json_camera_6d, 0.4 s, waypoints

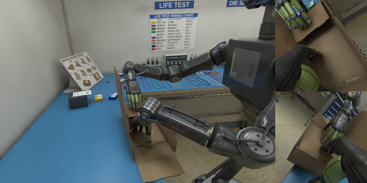R -1 77 864, 7 97 25, 20 23 -95, 85, tips 15 -1 125, 21 97 127, 4 99 126, -13 99 122, -28 100 105. L 27 200 703, 2 92 38, 34 36 -87, 96, tips 16 11 123, 21 -103 125, 3 -111 124, -13 -106 122, -28 -104 102. Base. Camera 1365, -4 -93 -38
{"right": {"position": [-0.001, 0.077, 0.864], "rotation": [0.978, -0.118, 0.173, 0.197, 0.233, -0.952], "gripper": 0.085, "thumb": [0.015, -0.001, 0.125], "index": [0.021, 0.097, 0.127], "middle": [0.004, 0.099, 0.126], "ring": [-0.013, 0.099, 0.122], "little": [-0.028, 0.100, 0.105]}, "left": {"position": [0.027, 0.200, 0.703], "rotation": [0.941, -0.145, 0.304, 0.337, 0.356, -0.872], "gripper": 0.096, "thumb": [0.016, 0.011, 0.123], "index": [0.021, -0.103, 0.125], "middle": [0.003, -0.111, 0.124], "ring": [-0.013, -0.106, 0.122], "little": [-0.028, -0.104, 0.102]}, "base": [0.000, 0.000, 0.000]}

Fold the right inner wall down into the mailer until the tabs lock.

{"right": {"position": [0.000, 0.086, 0.862], "rotation": [0.978, -0.117, 0.175, 0.200, 0.252, -0.947], "gripper": 0.079, "thumb": [0.015, 0.004, 0.125], "index": [0.021, 0.104, 0.125], "middle": [0.004, 0.095, 0.126], "ring": [-0.013, 0.093, 0.122], "little": [-0.027, 0.092, 0.108]}, "left": {"position": [0.030, 0.212, 0.706], "rotation": [0.941, -0.158, 0.301, 0.337, 0.323, -0.885], "gripper": 0.087, "thumb": [0.016, 0.008, 0.123], "index": [0.021, -0.108, 0.123], "middle": [0.005, -0.100, 0.127], "ring": [-0.013, -0.106, 0.122], "little": [-0.028, -0.104, 0.102]}, "base": [0.000, 0.000, 0.000]}
